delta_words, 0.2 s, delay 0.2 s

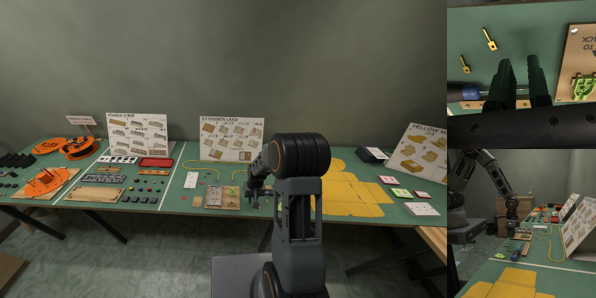R 144 684 404, 0 100 -9, -100 -1 -8, 17. Base. Camera 745, 0 66 76, 100 0 0

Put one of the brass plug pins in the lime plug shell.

R right 35 down 13 near 8 tipaway 5 ccw 18 tipleft 1 B500500500
